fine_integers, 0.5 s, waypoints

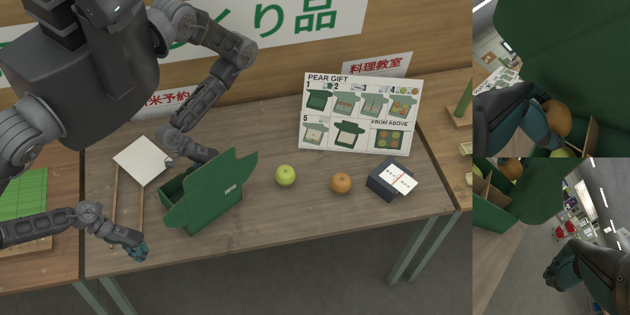R 187 -169 950, 35 -17 -92, 78 60 19, 0, tips 13 41 124, 23 47 124, 6 50 125, -10 41 60. L 168 193 963, 7 4 -100, -78 -62 -8, 65, tips 16 -8 125, 24 -88 125, 7 -87 125, -10 -43 56. Base. Camera 852 -418 2349, -39 42 -82, 77 64 -4
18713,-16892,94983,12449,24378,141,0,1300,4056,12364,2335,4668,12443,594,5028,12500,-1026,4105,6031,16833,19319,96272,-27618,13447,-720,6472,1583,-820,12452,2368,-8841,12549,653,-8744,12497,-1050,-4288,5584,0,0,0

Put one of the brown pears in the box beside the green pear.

18706,-16877,94998,12449,24384,144,0,1408,4489,12180,2356,4846,12474,622,4903,12452,-1027,4108,6102,18086,19440,96482,-27523,13049,-752,5016,1540,-2023,12384,2273,-8256,12573,644,-8123,12466,-1047,-4249,5606,7,1,0
